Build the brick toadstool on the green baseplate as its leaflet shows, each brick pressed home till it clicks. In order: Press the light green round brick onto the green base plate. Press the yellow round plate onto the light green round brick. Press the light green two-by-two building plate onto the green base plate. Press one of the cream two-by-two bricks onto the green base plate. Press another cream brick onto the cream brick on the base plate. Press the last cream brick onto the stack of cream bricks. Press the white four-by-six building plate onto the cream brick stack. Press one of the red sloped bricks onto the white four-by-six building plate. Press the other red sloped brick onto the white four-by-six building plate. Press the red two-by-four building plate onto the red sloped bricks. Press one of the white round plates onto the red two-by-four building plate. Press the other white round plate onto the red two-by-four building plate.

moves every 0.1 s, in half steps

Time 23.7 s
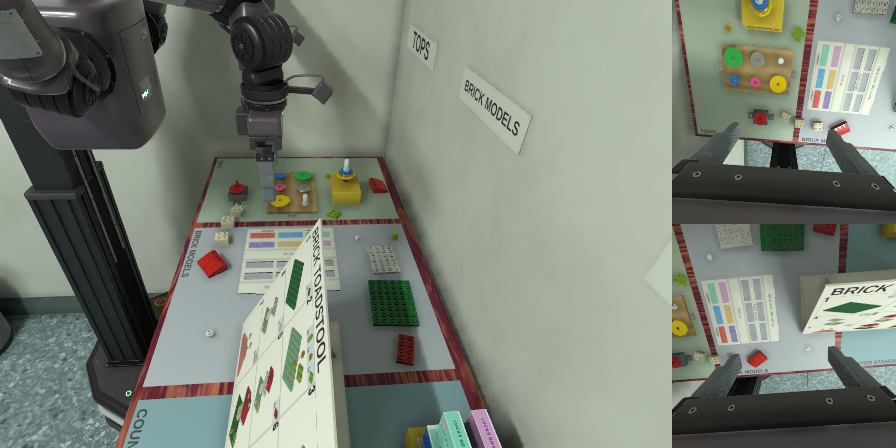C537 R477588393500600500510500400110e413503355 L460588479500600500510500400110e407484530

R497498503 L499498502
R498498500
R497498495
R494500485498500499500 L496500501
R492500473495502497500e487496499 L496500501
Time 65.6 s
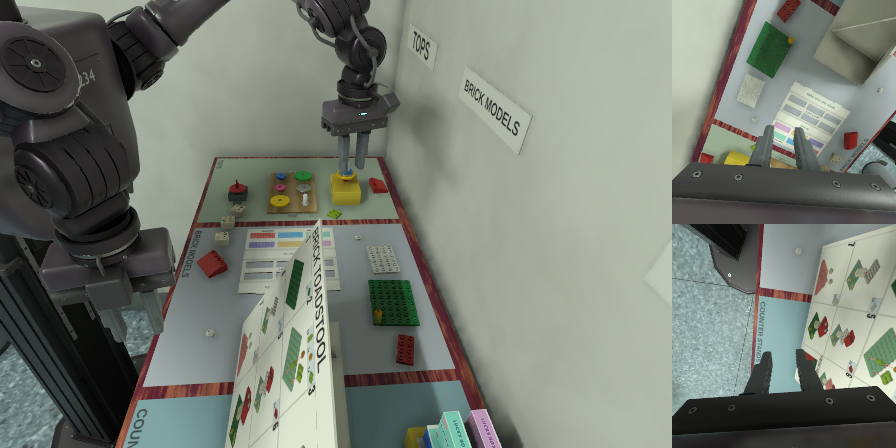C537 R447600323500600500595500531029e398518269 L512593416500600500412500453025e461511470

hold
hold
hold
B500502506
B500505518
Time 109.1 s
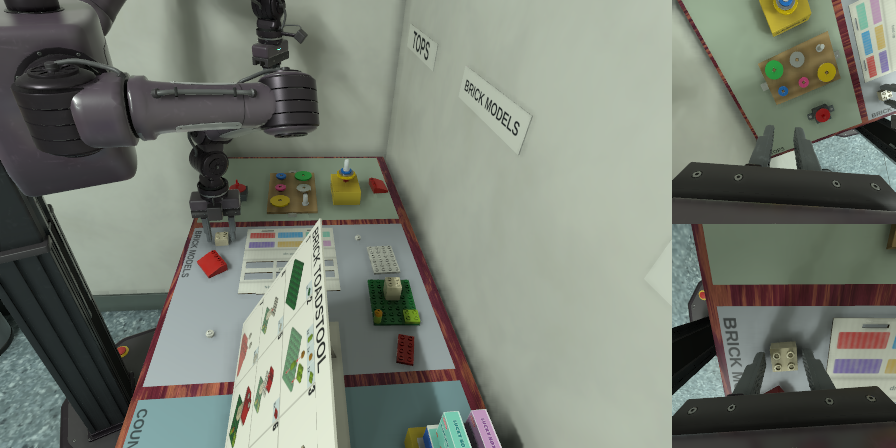C537 R435661442500600499598500518046e484557399 L461593522500600500461500408025e387511530

hold
R498498499501500498460
R498500499501500498460
R499500498500500500460
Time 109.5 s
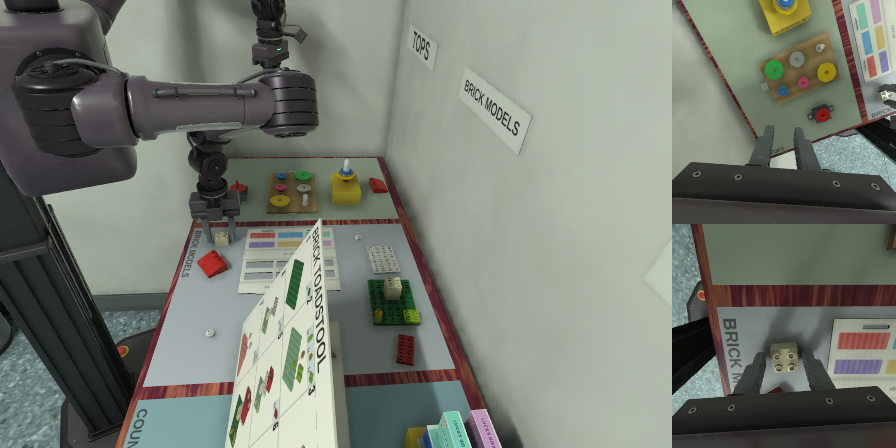C537 R435661442500600500598500518046e483557400 L461593521500600500461500408025e387511530

hold
R501498498502500501461
hold
R499498498500500500500
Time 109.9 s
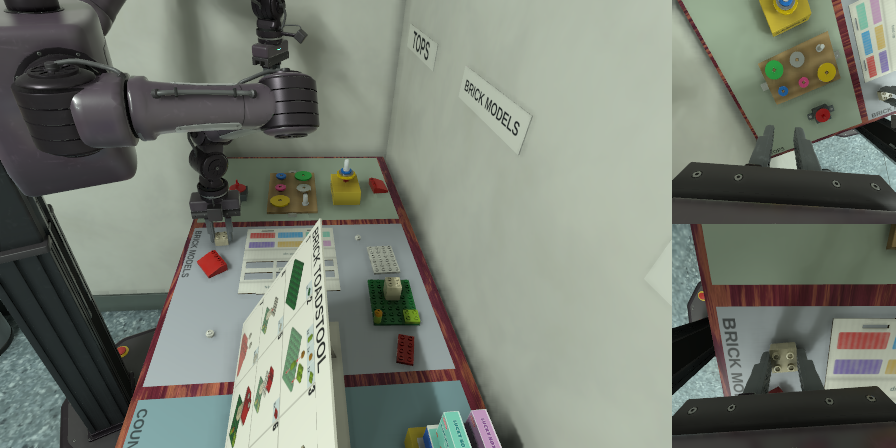C537 R435661442500600500598500518030e484557399 L461593521500600500461500408025e387511530

hold
R498500499
hold
hold
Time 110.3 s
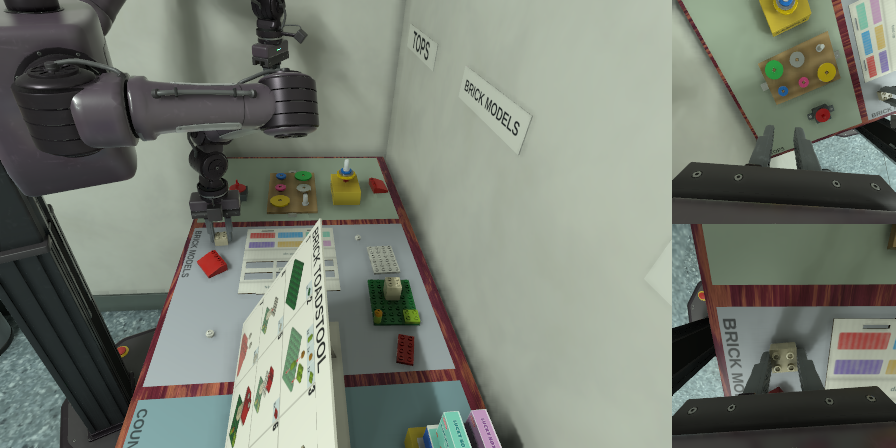C537 R435661442500600500598500518030e484557399 L461593522500600500461500408025e387511530

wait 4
R501500496
hold
hold
hold
R507474498 L496502499
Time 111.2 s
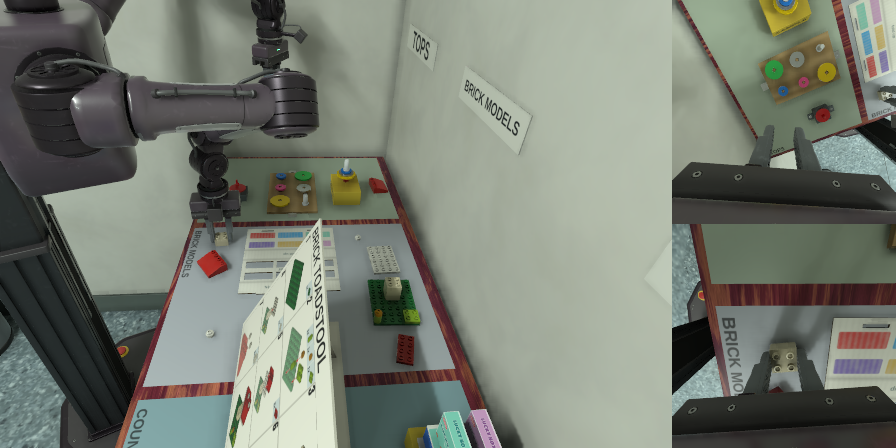C537 R435661442500600500598500518030e484557399 L461593521500600500461500408025e387511530

R523450498 L496504499
R560448501500502500500e514452452 L496502499
R596460500500504500500e514454437 Le506498500
R614472502500504500500e511464432
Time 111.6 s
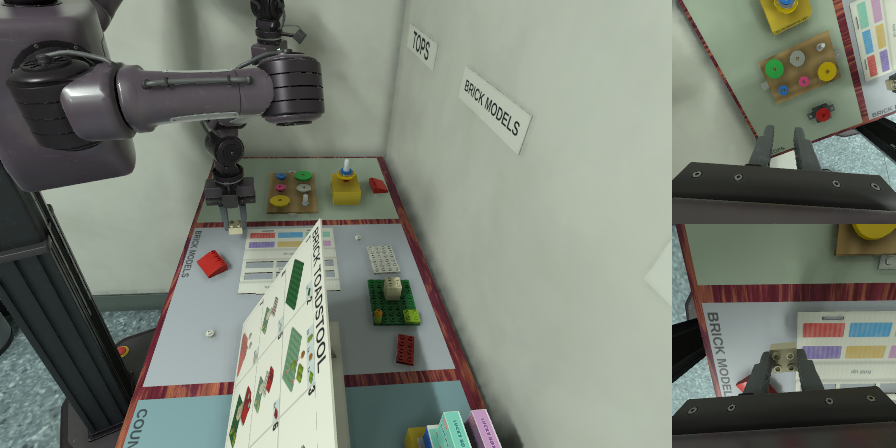C537 R448651442500600500599500517030e486548389 L460594522500600500461500408025e386511531

R618480501500504500500e507478440
R621482499500504500500e503482453
R619486493500504500500e500486463
R617484484501506498500e499488468
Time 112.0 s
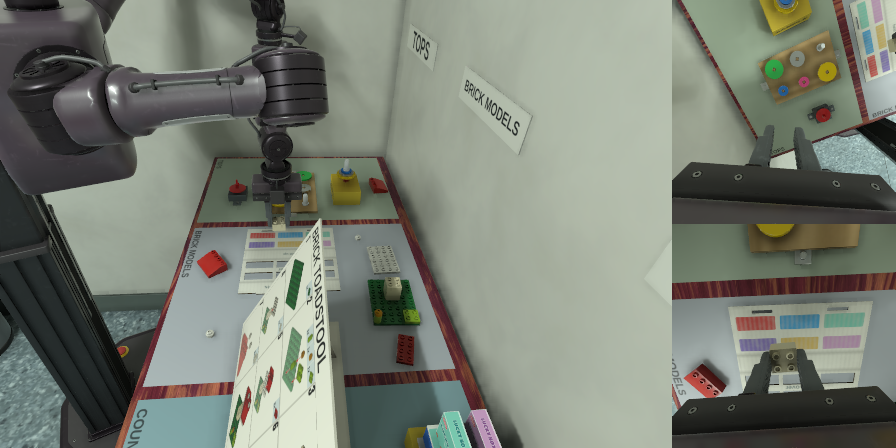C537 R471648442499600500599501514030e487543378 L460594522500600500461500408025e386511531

R615482475e498490470
R613482462501504498500e497488466
R610484451501504498500
R603484440500504500500
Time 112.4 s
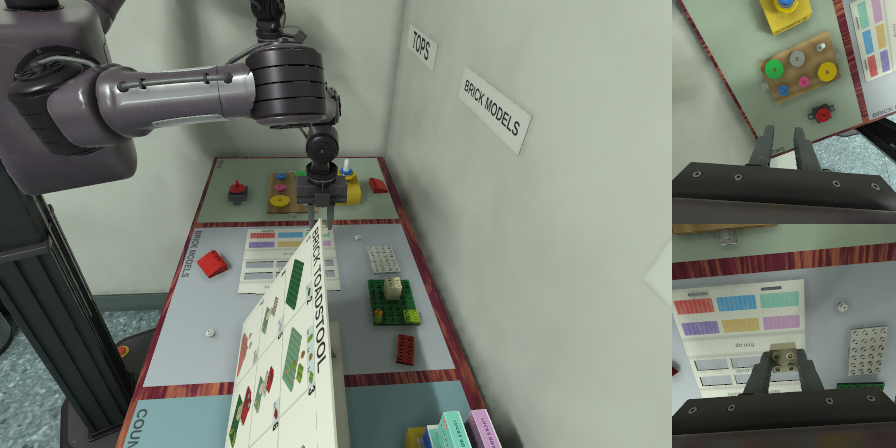C537 R500644434500600500599500510030e486541369 L460594522500600500461500408025e386511531

R595484430498504499500
R590484420499504498500
R585486414501504498500e493494467
R583486414500504500500e494506469
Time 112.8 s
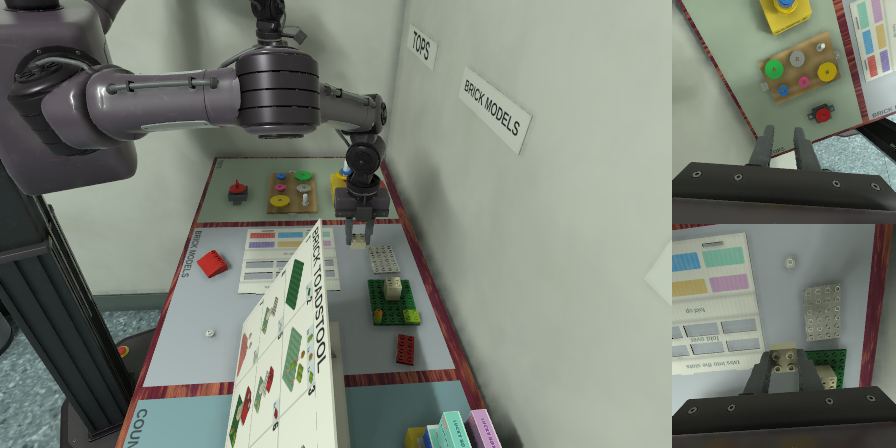C537 R519641419500600500600500508030e485540360 L460594522500600500461500408025e386511531

R579490414500506500500
R568508424 L498500499
R555520441499502498500
R530530467
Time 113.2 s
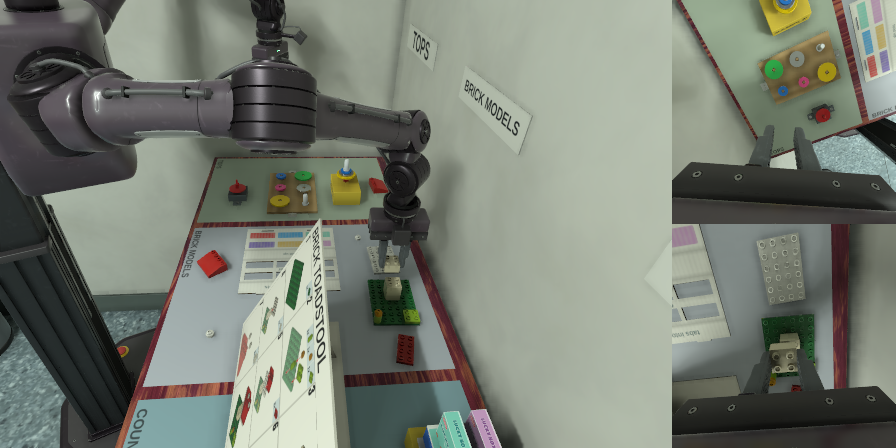C537 R536641402499600500600501505030e484543356 L460594521500600500461500408025e386511531

R508532488e506534508
R499520498e504524507
R496506499500502500500e503508511
Re503502511
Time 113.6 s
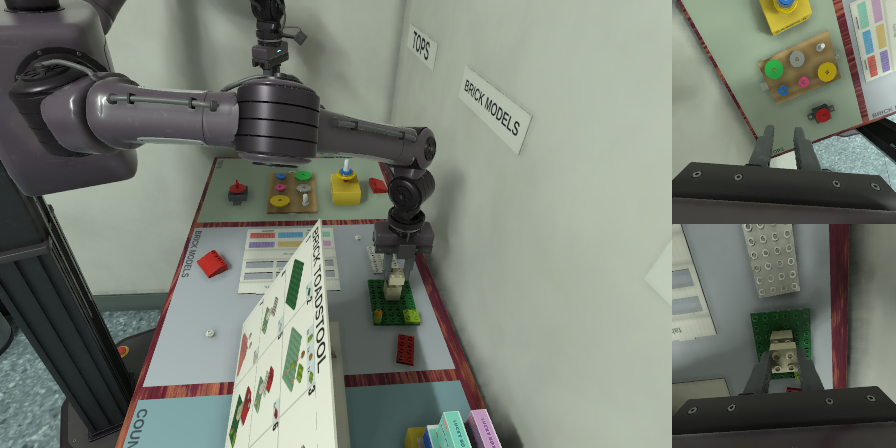C537 R539647399500600500600500504030e485547356 L460594521500600500461500408025e386512531

hold
hold
hold
hold
L496498501
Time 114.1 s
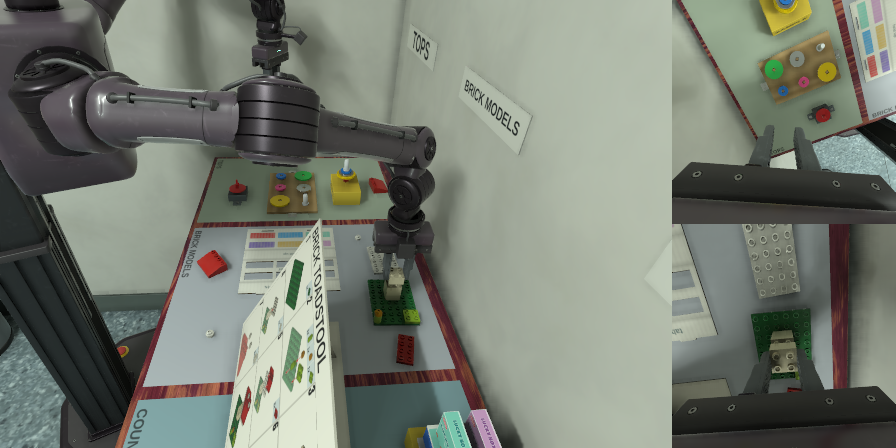C537 R538647399500600500600500504030e485547356 L460594521500600500461500408025e386511531

R495496503 L495498503
hold
hold
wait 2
R498500501
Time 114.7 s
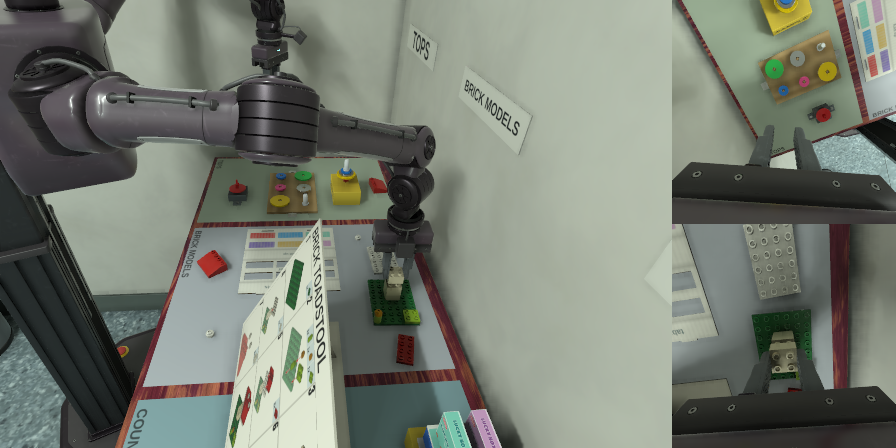C537 R538647399500600500600500504030e485547356 L460594522500600500461500408025e386511531

R498504501
R496506501
R496506499
R498506499
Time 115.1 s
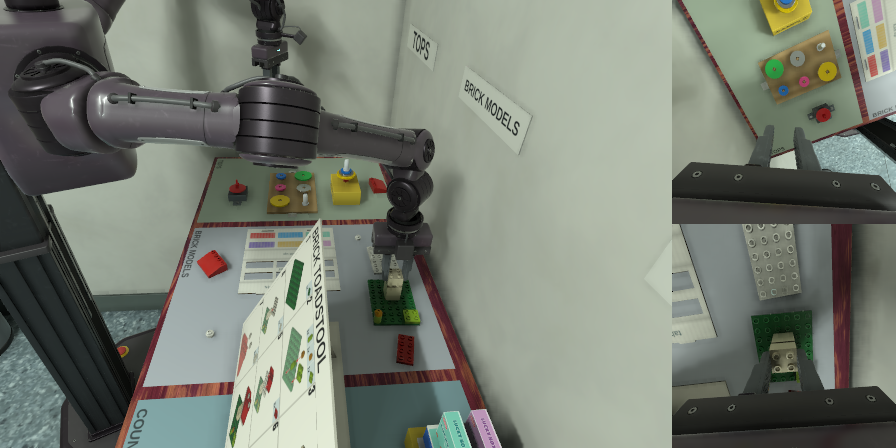C537 R538648400500600500600500504030e485547357 L460594522500600500461500408025e386511531

R498510499
R496512499
R496518499
R496524499
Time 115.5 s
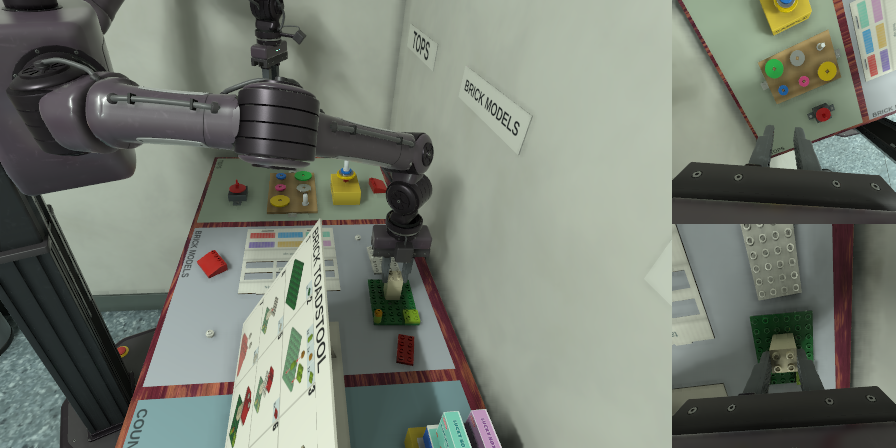C537 R538650399500600500600500503030e485548357 L460594522500600500461500408025e386511531

R496520499
R496518499
R496510499
R496502499
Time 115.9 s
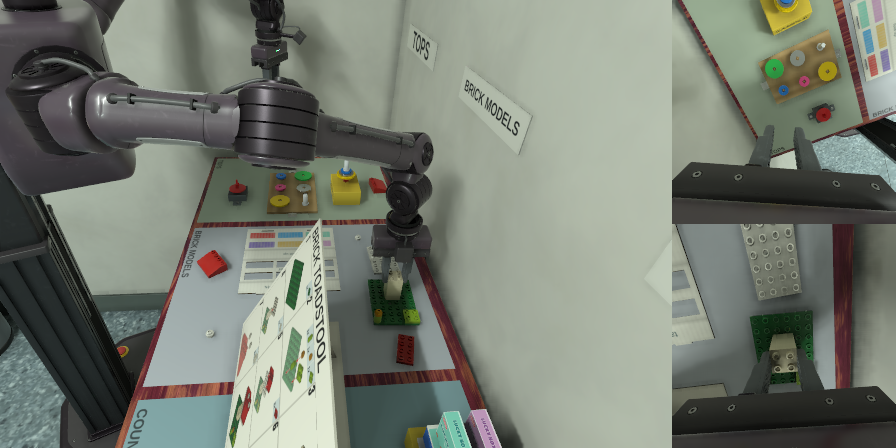C537 R538650399500600500600500503030e485549357 L460594522500600500461500408025e386511531

R496500499
hold
hold
hold
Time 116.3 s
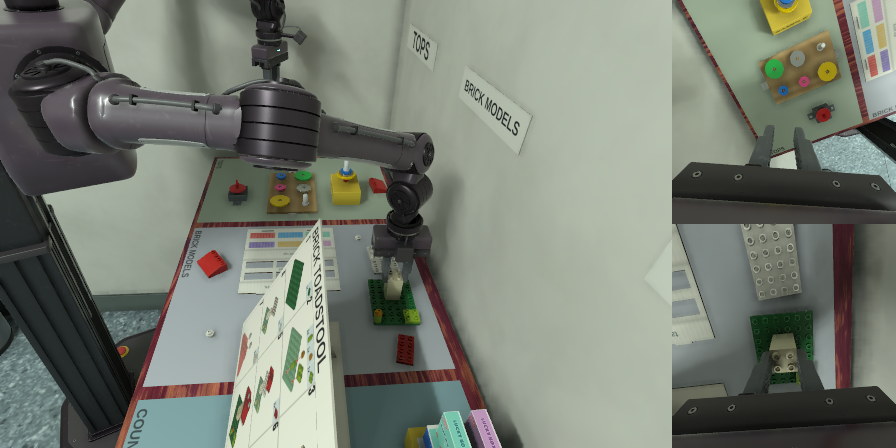C537 R538650399500600500600500504030e485548357 L460594522500600500461500408025e386511531

R496500499500498500510
hold
R496500499500500500500
hold
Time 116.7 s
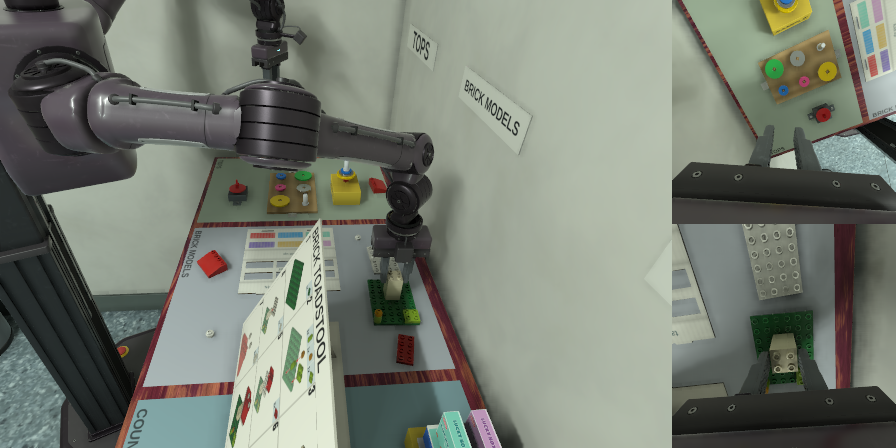C537 R538650399500600500600500504040e485548357 L460594522500600500461500408025e386511531

hold
hold
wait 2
R498470501 L498498499
R497448510500500500540 L501496498
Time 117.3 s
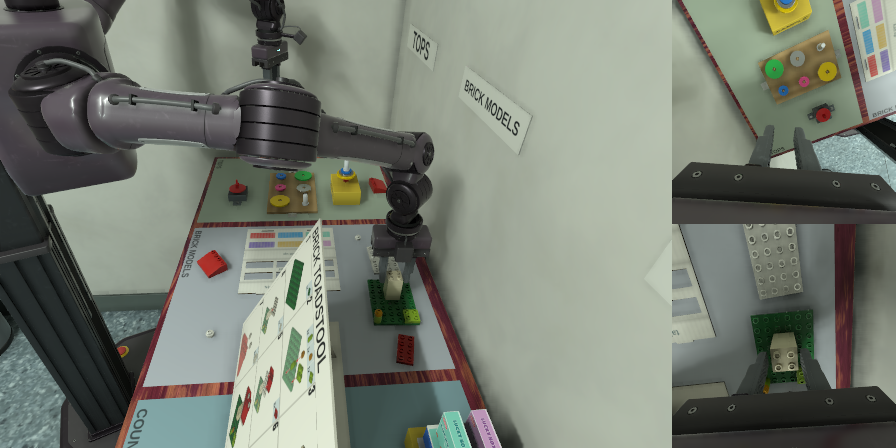C537 R538650399500600500600500504040e485548356 L460594522500600500461500408025e386511531

R495456546500496500540
R492478585500492500540 L496498499
R492504606500492500540
R492526606500492500540
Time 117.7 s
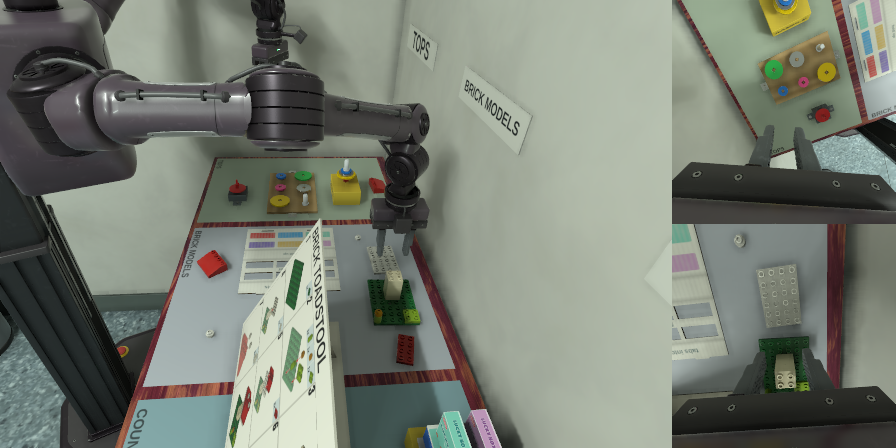C537 R537643415500600500600500509053e487546367 L460593521500600500461500408025e386511531

R492542587500494500533
R492548562501496498500
R496544530501496498500
R496536507e497518530
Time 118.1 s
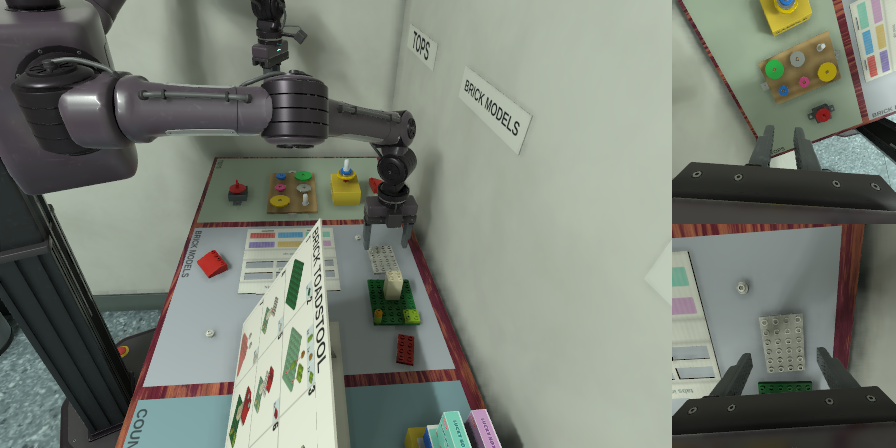C537 R536653430500600500599500513086e487553381 L460593522500600500461500408025e386511531

R499520498e501510519
hold
hold
hold
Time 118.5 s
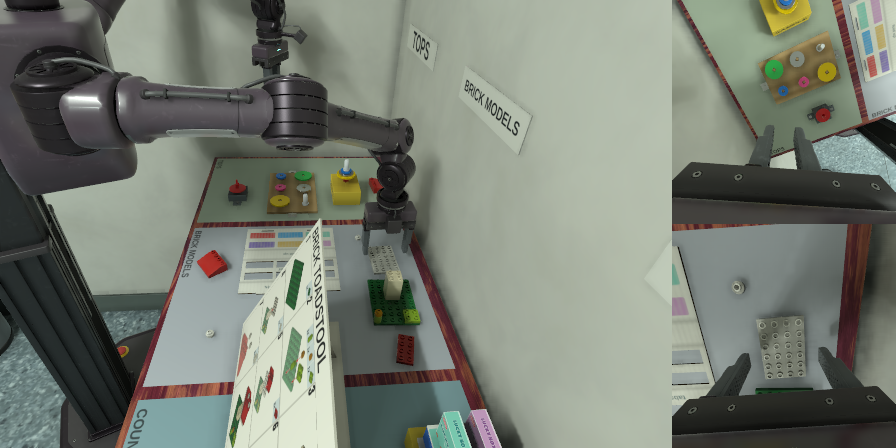C537 R537656430500600500599500513086e487554382 L460593522500600500461500408025e386511531

R496498499
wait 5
R497498497
hold
hold
hold
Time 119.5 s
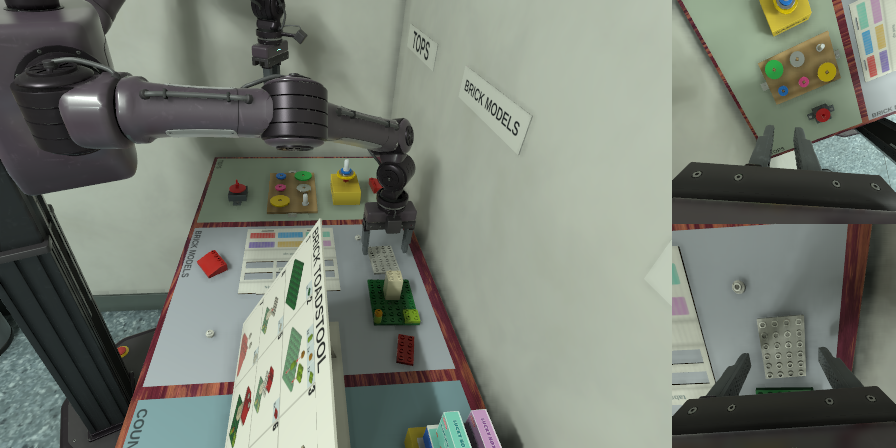C537 R536656430500600500599500513086e487554382 L460593522500600500461500408025e386511531

R497510497500500500493
R495522496
R497526497
R498522499
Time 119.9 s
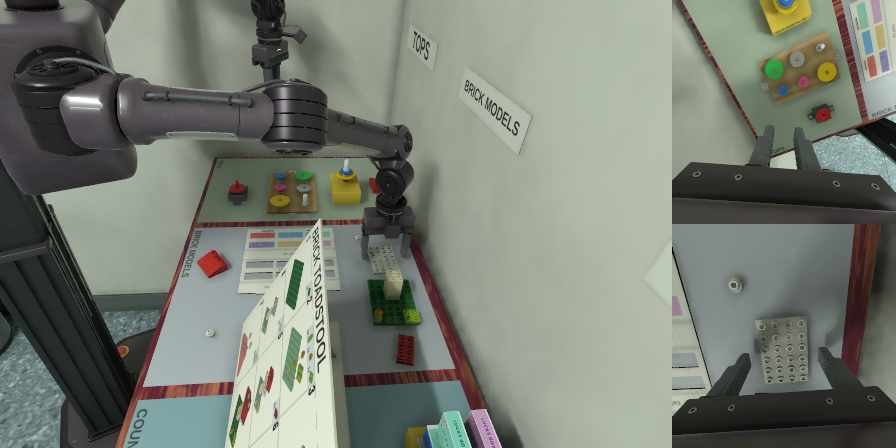C537 R536660429500600500599500513086e487556383 L460593522500600500461500408025e386511531

R496516499
R496508499
hold
R498500499
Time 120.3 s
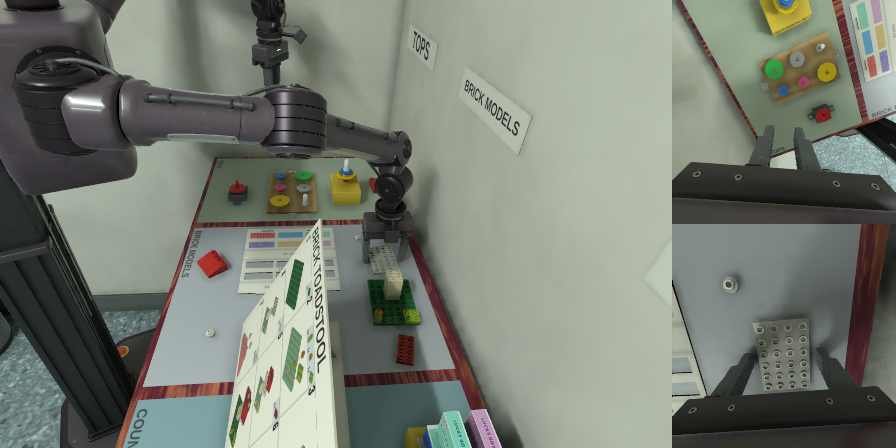C537 R536663429500600500599500513079e487558384 L460593522500600500461500408025e386511531

R498500499500500500460 L498498499
R496498499500500500460
R497498497500500500460
R497498497500500500490
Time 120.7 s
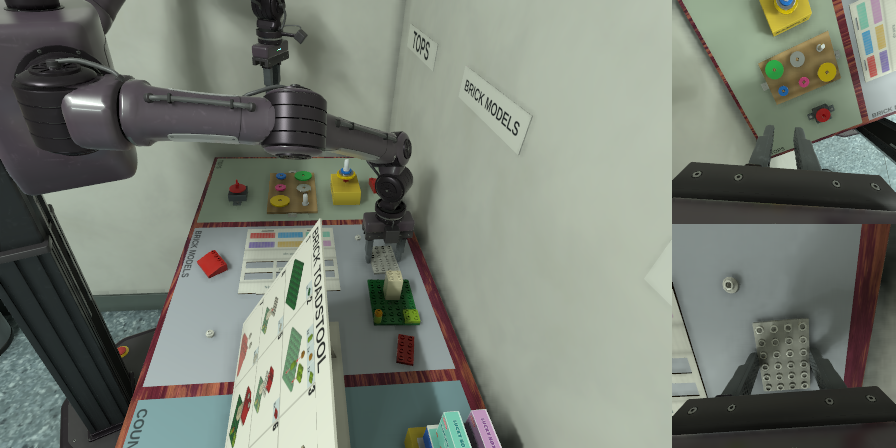C537 R536663429500600500599500513062e487558384 L460593522500600500461500408025e386511531

R496498499500500500490
R496498499500500500490
hold
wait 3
R498466499
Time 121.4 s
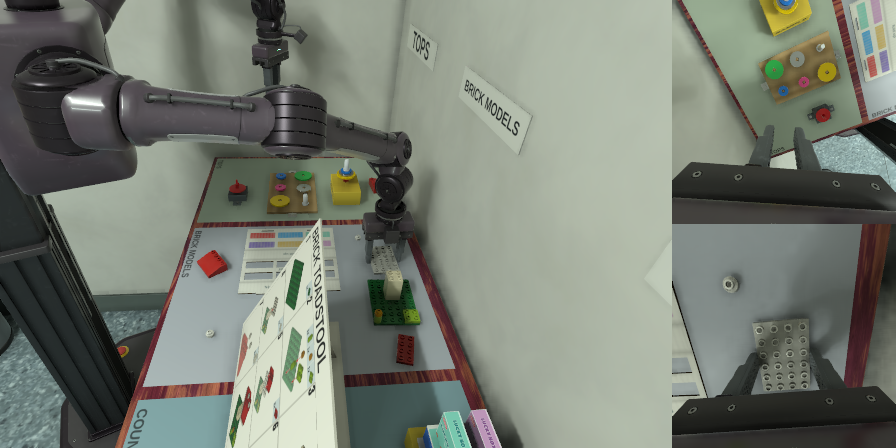C537 R536662429500600500599500513062e487558384 L460593522500600500461500408025e386511531

R497432495
R498408477500502500500 L496498501
R500402450500506500500
R503420418500508500500
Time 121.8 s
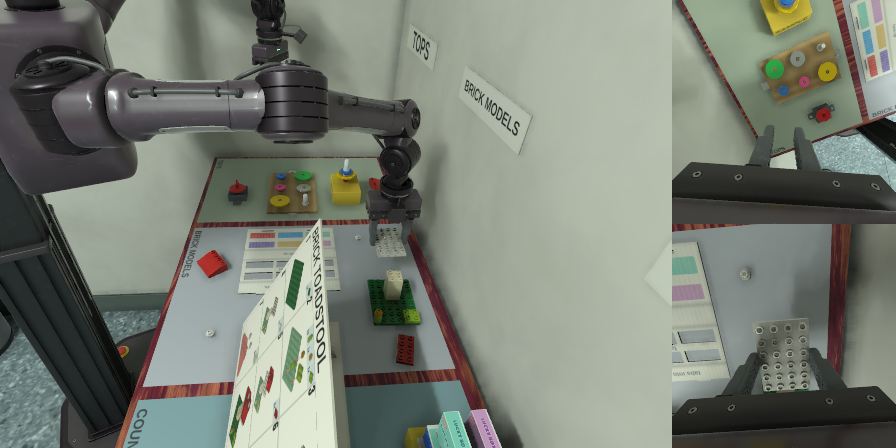C537 R537642422501600500599499510062e487548374 L460593522500600500461500408025e386511531

R502450392499508502500e490468420
R504480391499508502500e487480430
R504502407500506500500
R501522446498504499500
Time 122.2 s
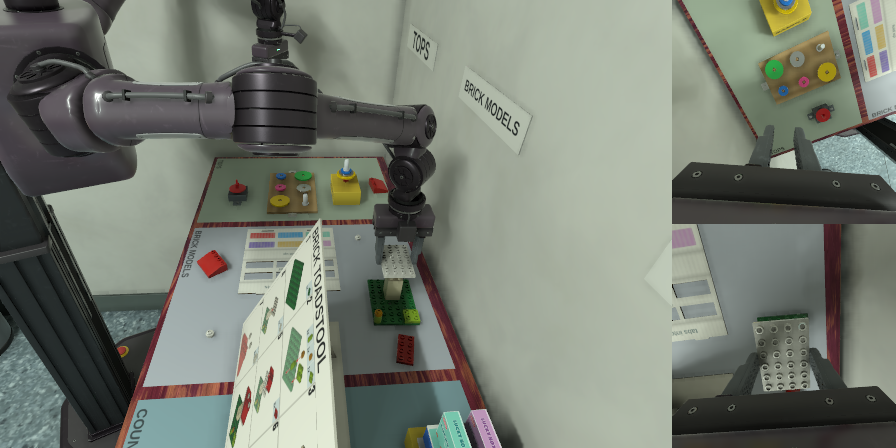C537 R538640400500600500600500505062e484543356 L460593522500600500461500408025e386511531

R499532481
R497522497
R498506501
L496498499
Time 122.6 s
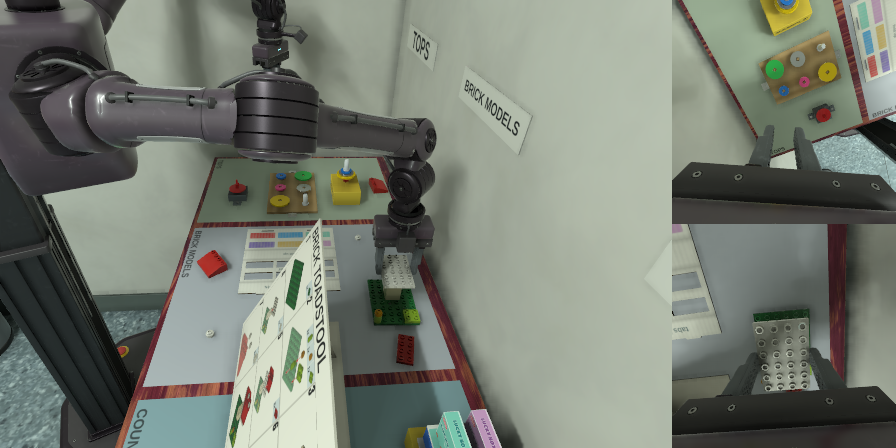C537 R538644400500600499600500504062e485546356 L460593522500600500461500408025e386511531

hold
hold
hold
R498498501
hold
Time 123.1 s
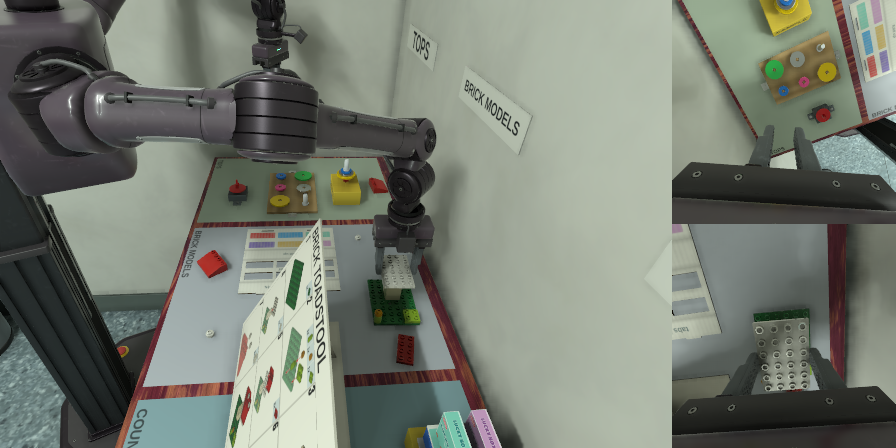C537 R538644399500600499600500504062e485546356 L461593522500600500461500408025e386511531

R498498501
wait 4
R496500499
R496502499
R496506499
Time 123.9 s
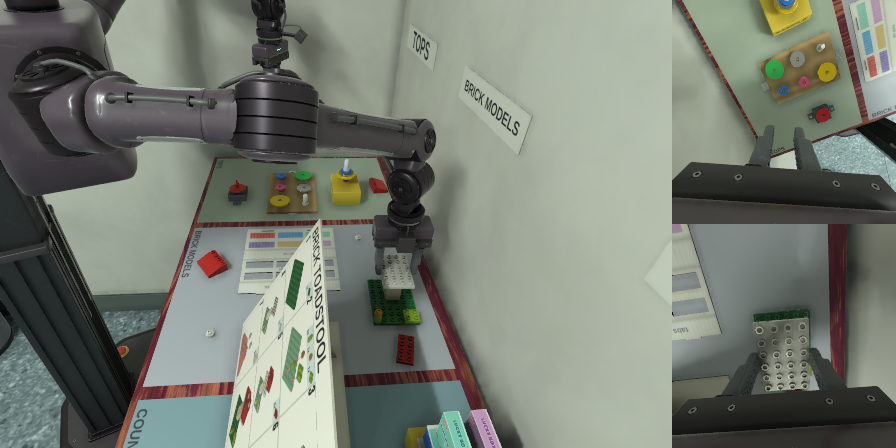C537 R538644400500600499600500504062e485546356 L460593522500600500461500408025e386511531

R498506499
R498506499
R498510501
R496512501
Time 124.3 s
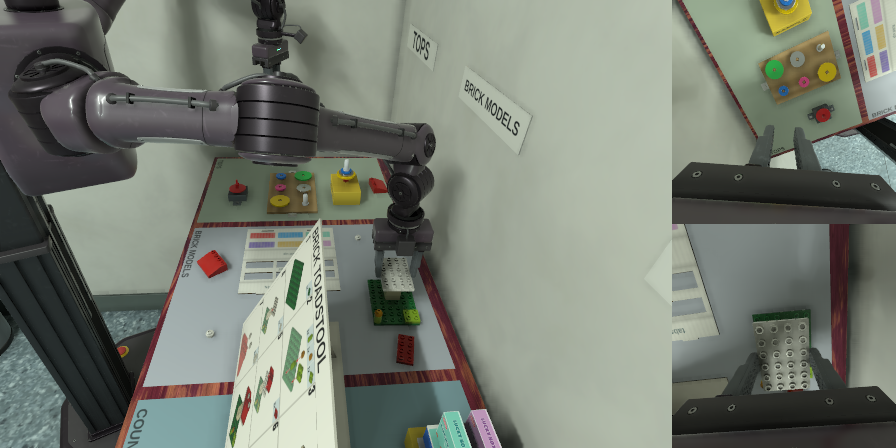C537 R538646400500600499600500504062e485547356 L460593522500600500461500408025e386511531

R496518499
R496524499
R496522499
R496520499
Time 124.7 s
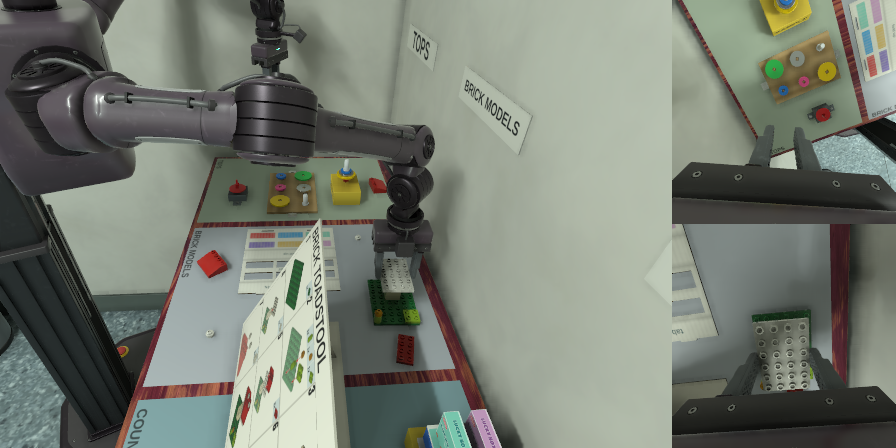C537 R538647400500600499600500504062e485547357 L460593522500600500461500408025e387511531

R496512499
R496504499
R496502499
hold
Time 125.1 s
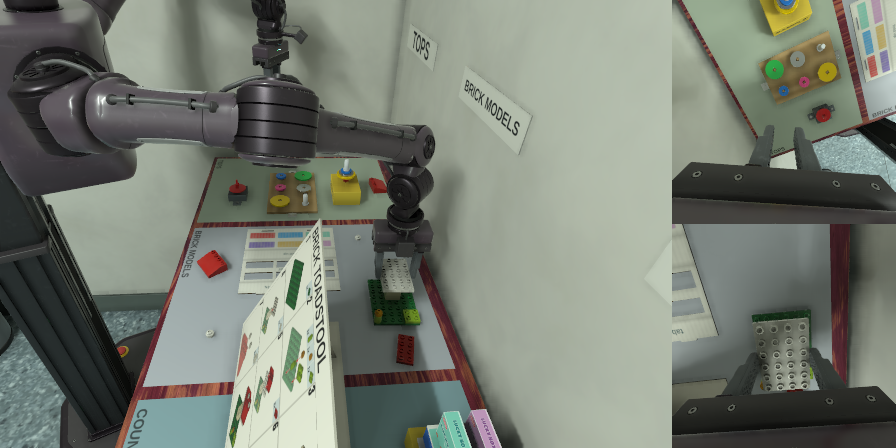C537 R538647400500600499600500504062e485547356 L461593522500600500461500408025e387511530

hold
R496498499
hold
hold
hold
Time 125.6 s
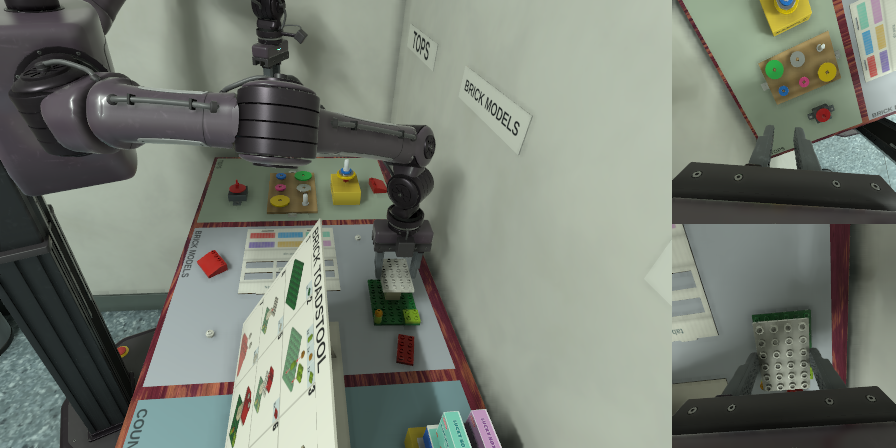C537 R538647400500600499600500504062e485547356 L460593522500600500461500408025e386511531

R498498501500500500510
hold
R496498499
R496498499
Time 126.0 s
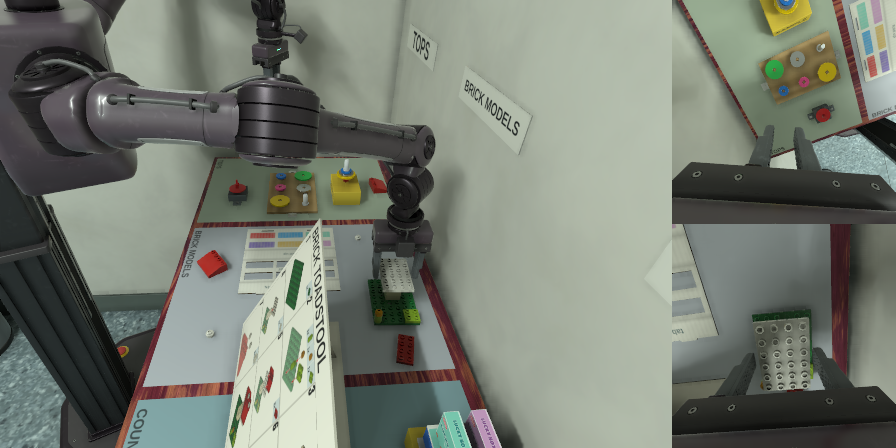C537 R538647399500600499600500504072e485547356 L460593522500600500461500408025e386511531

hold
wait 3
R496474501500496500500
R489452503500490500513
R462450508500474500500
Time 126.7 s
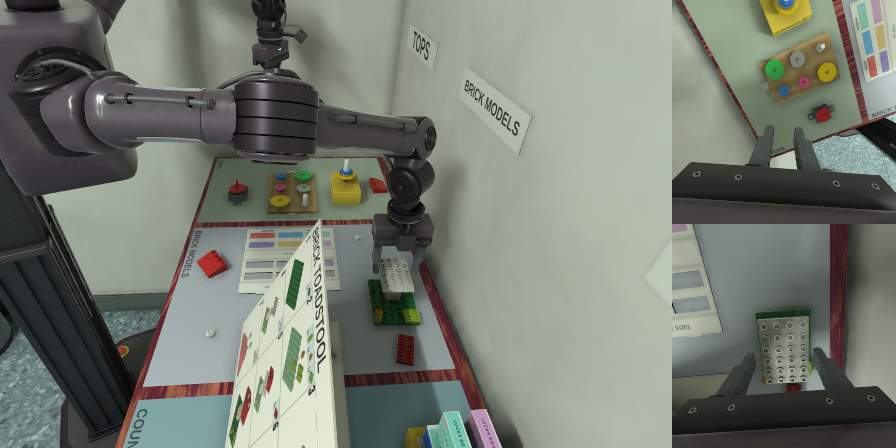C537 R538643400500600499600500507072e484545355 L461593522500600500461500408025e386511531

R430464513500456500500
R408480517500444500500
R394494520500438500500
R390502522500436500500e489490480
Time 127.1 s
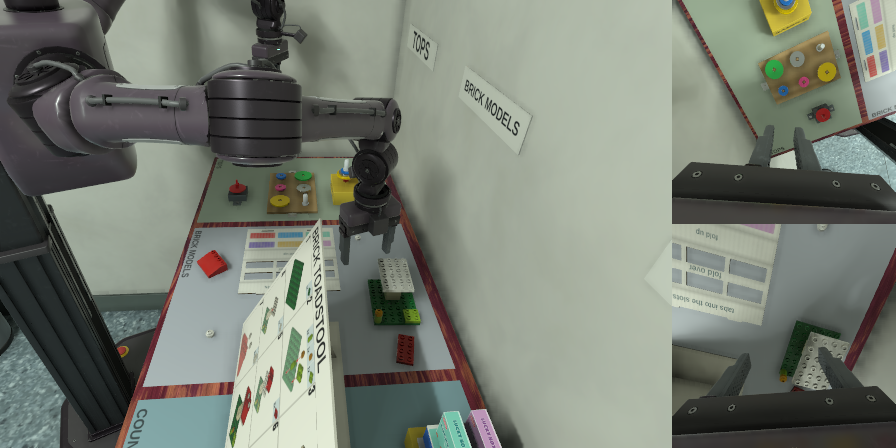C537 R519637403501600500588500547085e480541345 L460593522500600500461500408025e386511531

R390506522499434502500
R390508522499434502500
R390508522499436502500
R390508522500436500500
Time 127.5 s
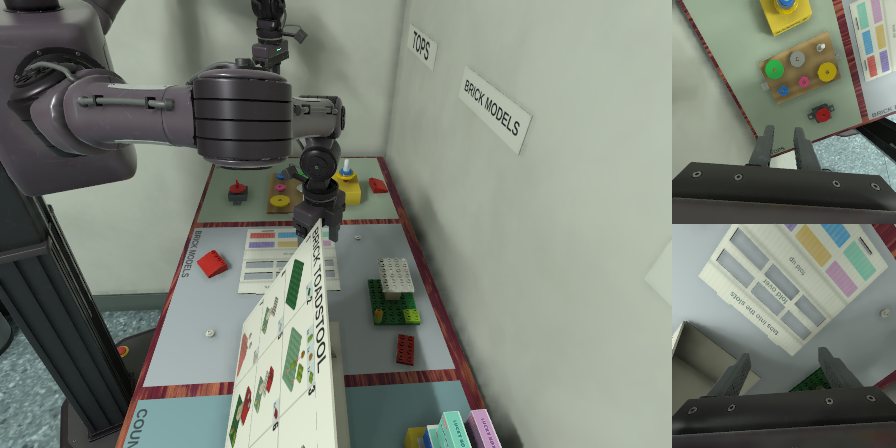C537 R495639408500600499555500584085e479540343 L460593522500600500461500408025e386511530

R390508522502436501500e506494514
R390508522499436502500
R390508520499436502500
R391508523500436500500
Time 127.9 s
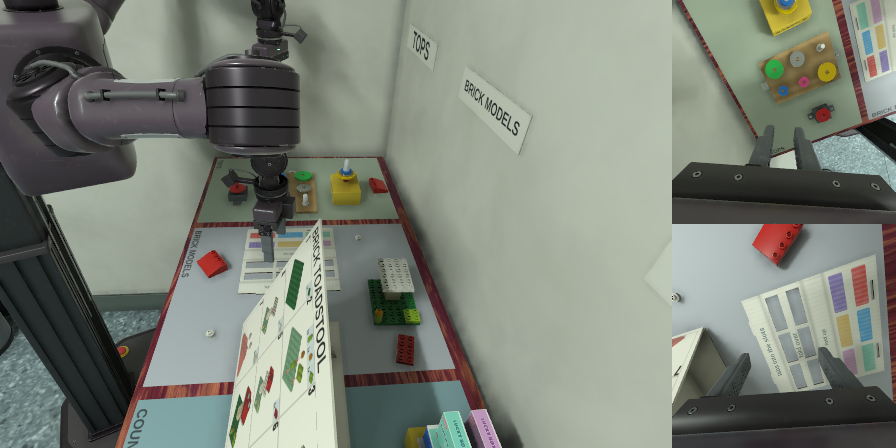C537 R471641413500600500508500600085e481539348 L460593522500600500461500408025e386511531

R391508523500436500500
R392510521500436500500e521498585
R394514520500436500500e519502599
R405526518499442502500e513518606
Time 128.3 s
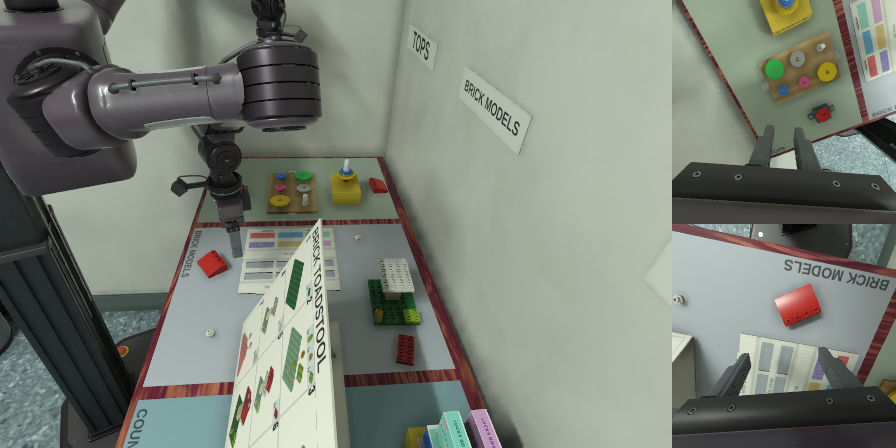C537 R447643418501600500458501591085e486539367 L460593522500600500461500408025e386511530

R423536515499450502500e508530594
R454540508502466501500e501532561
R483536501502484501500
R497522497
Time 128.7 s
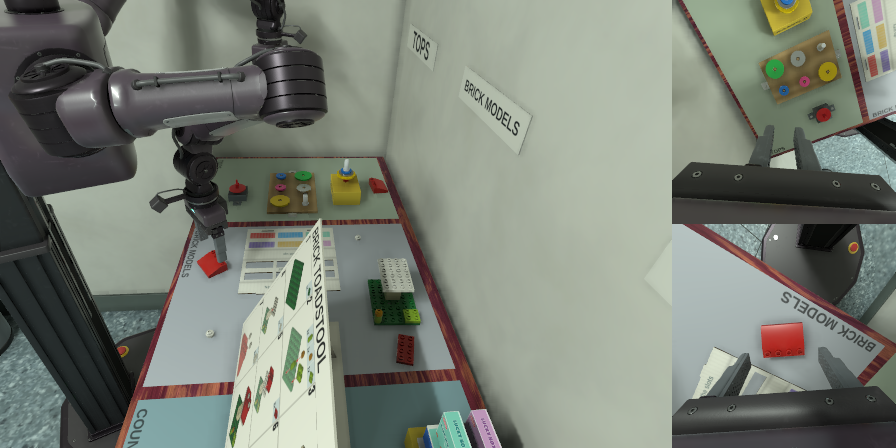C537 R436651420501600500436500577085e487546382 L460594522500600500461500408025e386512530

R499506498
hold
hold
R502508501500500500493
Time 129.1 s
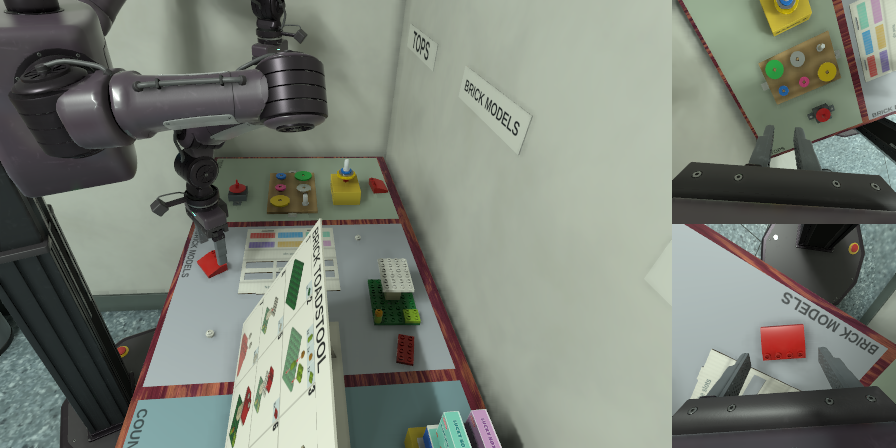C537 R436653420500600500436500577085e487547382 L460593522500600500461500408025e386512530

R504520501500502500500
R504528501
R500530500
R498524499
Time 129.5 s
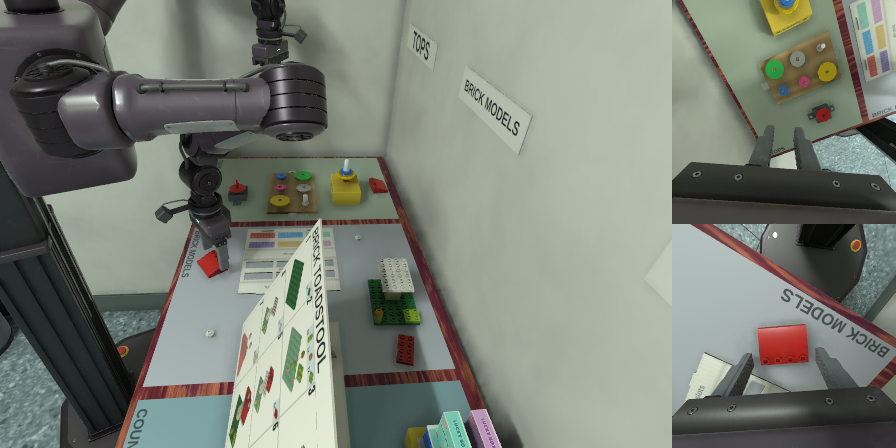C537 R437658421500600500436500577078e487551383 L460593522500600500461500408025e386512530

R499518498
R501512498
R498506499
hold
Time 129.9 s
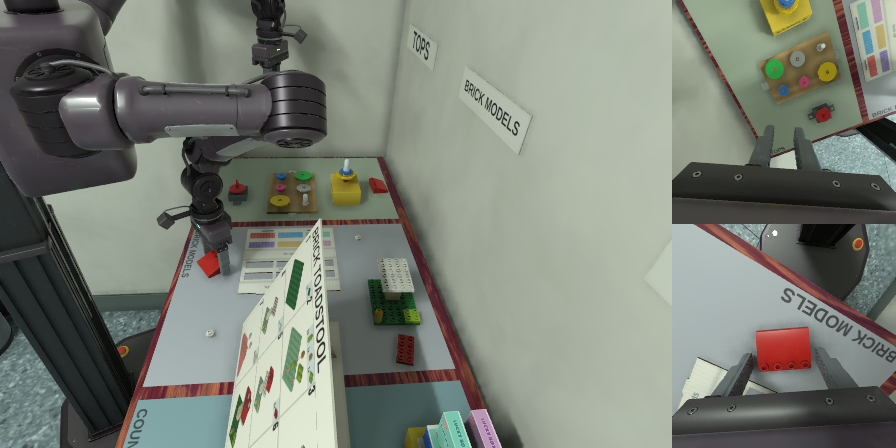C537 R437661421500600500436500577078e487553383 L460593522500600500461500408025e386512530

hold
R498500499500500500460
R498500499500500500460
R499498498500500500460
hold
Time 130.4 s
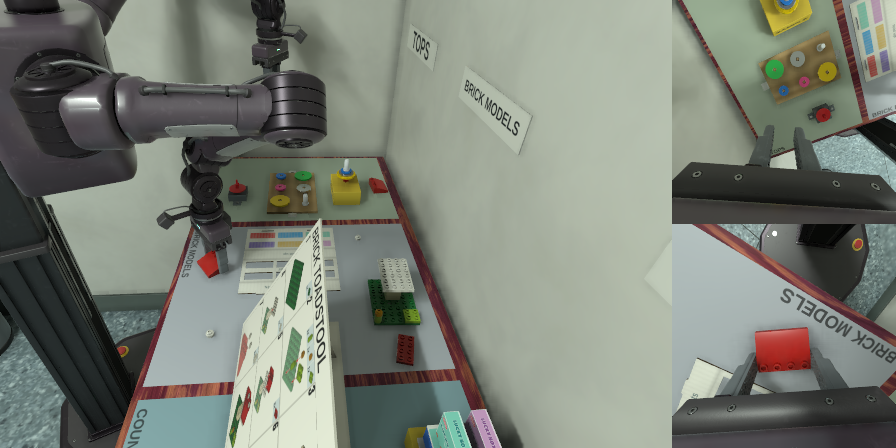C537 R437661421500600500436500577063e487553383 L460593522500600500461500408025e386512530

R498500499500500500460
R498500499500500500490
R498500499500500500490
R499500498500500500490
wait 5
